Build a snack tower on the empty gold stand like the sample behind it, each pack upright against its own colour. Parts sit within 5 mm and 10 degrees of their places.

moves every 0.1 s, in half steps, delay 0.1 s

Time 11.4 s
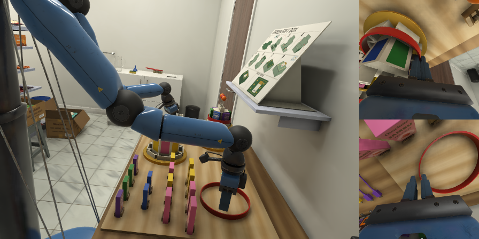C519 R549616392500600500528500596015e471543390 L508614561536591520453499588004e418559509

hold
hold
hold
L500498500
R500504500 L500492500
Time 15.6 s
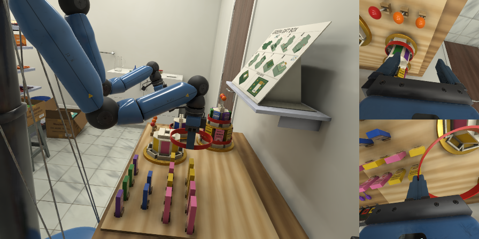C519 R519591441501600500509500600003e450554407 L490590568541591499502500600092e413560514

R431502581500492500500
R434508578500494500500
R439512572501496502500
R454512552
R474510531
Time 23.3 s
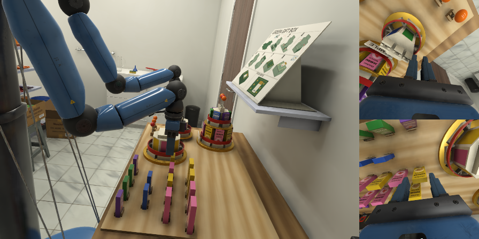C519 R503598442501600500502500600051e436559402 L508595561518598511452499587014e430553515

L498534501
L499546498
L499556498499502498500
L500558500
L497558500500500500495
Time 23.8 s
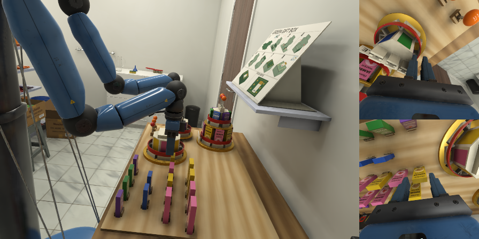C519 R503597441501600500502500600051e436559402 L508604561519598510452500588014e429554515

L497572500
R509504508500500503500 L494578499
L493580501
L491580505498498514497
R512506511 L512514511498500501500
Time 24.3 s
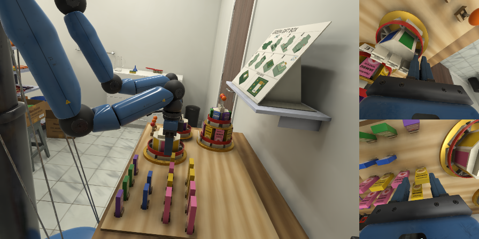C519 R502597440501600501502499600051e436559402 L509604560525596511453503588002e428554515

L509514511498500504507
L508514514501500504500
hold
hold
R503502500
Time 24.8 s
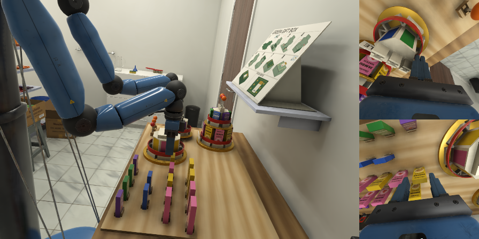C519 R502597441500600500502500600051e436559403 L510604562526596510453504588007e427555515

L503512500
hold
L501510502
L501508502
L500506500
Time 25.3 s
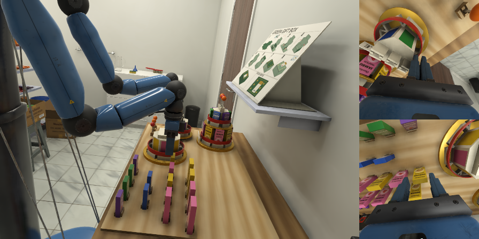C519 R503597441500600500502500600051e436559402 L510604561525596509453504588007e427555515

L500504500
L500502500
L498500501
L497496502501500502505
L497482505
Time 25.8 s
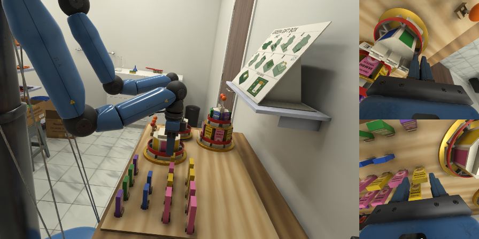C519 R503598441500600500502500600051e436559402 L510604561524596510453503588008e427555515

L496468508
L493456511
L494450505
L501446492498498501500
L513450469498498504500
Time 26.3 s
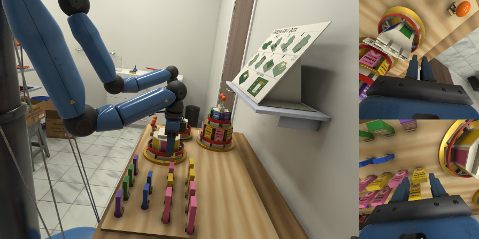C519 R503598442500600500502500600051e436559402 L508593563524597510453503588012e428554516

L529460441499500506500
L540474419502500506500
L544490408502498506500
L543506412499498506500
L535528426498500504500
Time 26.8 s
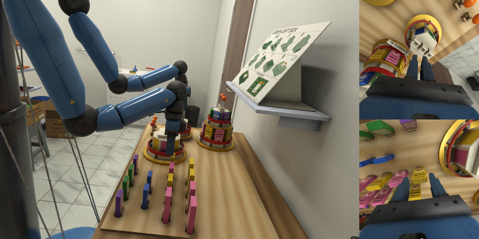C519 R503598441500600500502500600051e436559402 L519587542518598511452500587012e436552510

L526540446500500503500
L515538470
L506526488
hold
L499502498
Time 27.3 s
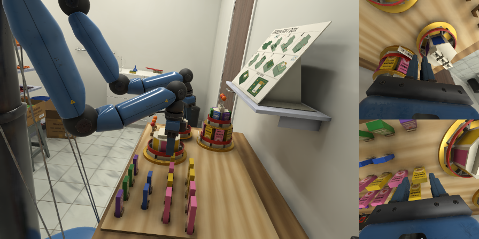C519 R503598442500600500502500600051e436559402 L522595534517598511451499587012e437552506

hold
hold
hold
L496500498500506500500
L493504498499510498500
L493520498
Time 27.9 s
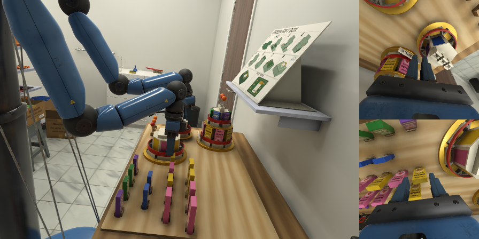C519 R503598442500600500502500600051e436559402 L522595533518598509455500589012e436552506

L496536498502504499500
L499546498
L500550500
L500554500
L500552500499500498496
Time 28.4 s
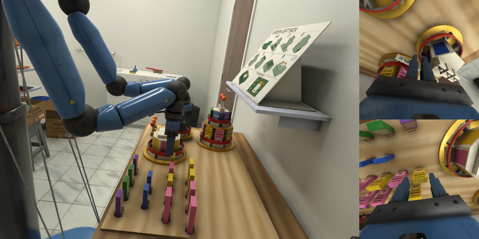C519 R503598442500600500502500600051e436559402 L521606533519598510457499590012e434554506

L500540500
L500526500500500500496
L500514500
hold
L500500500500500500497
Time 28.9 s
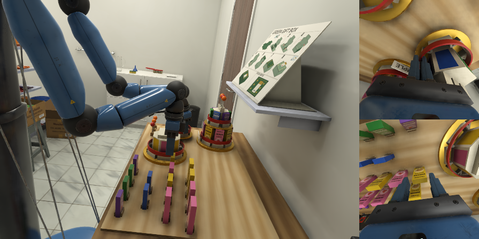C519 R503598442500600500502500600051e436559402 L521615533519598509457500590007e434554506

hold
hold
hold
hold
hold
L498498504500500500497
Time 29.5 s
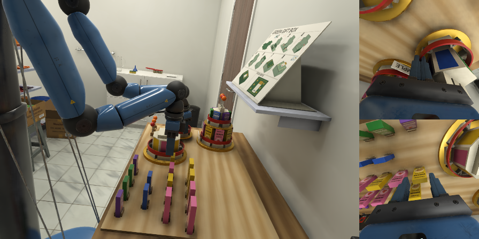C519 R503598442500600500502500600051e436559402 L521615533519598509457500590004e434554506

L498500507
L497500505
L498500501500500500504
hold
hold
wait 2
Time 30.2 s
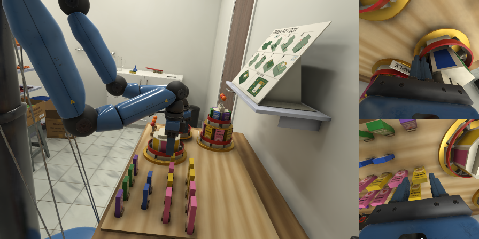C519 R503598442500600500502500600051e436559402 L521615534519598509456500590003e433554506

hold
L500500500500500500510
L500500500500500500509
hold
hold
R500504500 L500492500
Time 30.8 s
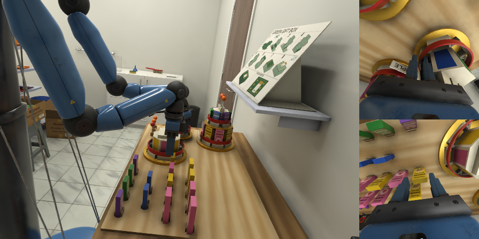C519 R503598442500600500502500600051e436559402 L521615534519598509456500590013e434554506

R500512500 L500478500
R499524498500498500500 L500464497
R499536498 L499450496
R500536500500500500497 L503438490500502500540
R500526500 L503426482500508497540
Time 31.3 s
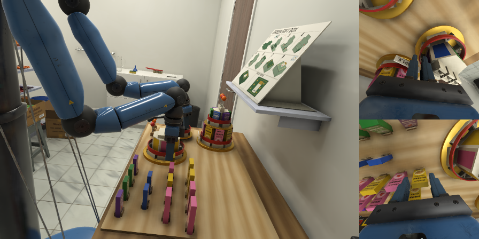C519 R503605441500600500501500600051e435560402 L521604533519598509457500590012e434554506

R500516500 L500426484501514494540
L489440496501522492540
L477456519501528489540
R500498500500500500497 L464474544503530488540
L452490564503530488540
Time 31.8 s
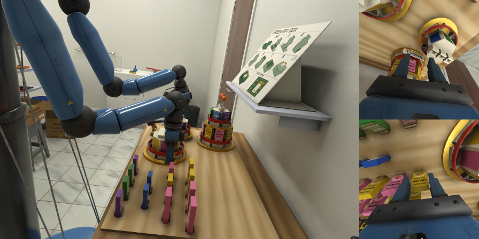C519 R503607441500600500501500600045e435560402 L517589535529595506478501597061e428556507

R498500501500500500497 L446498577503530488531
L445502582503528490500
R500500500500500500497 L445504582503526490500
L446504579502520493500
L448504575503514495500
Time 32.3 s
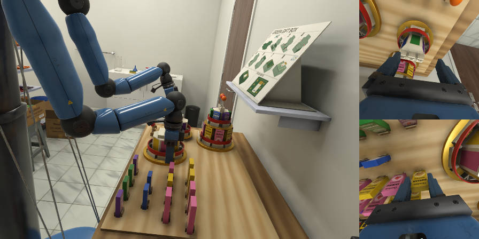C519 R503607441500600500501500600043e435560402 L503589555539592499501500600092e419558511

R500500500500500500497 L458504562502510496500
L470504542
L485500522
L493500508
L498500501
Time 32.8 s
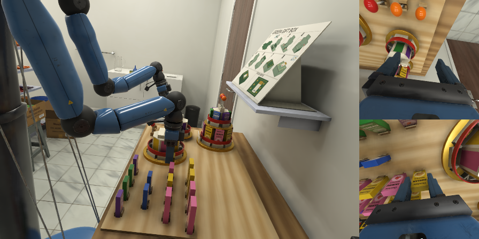C519 R503607442500600500502500600042e435560402 L495590568541591497507500600092e416558516

hold
hold
R500486500
R498470501
R489456509502502499500
R477448519503508498500
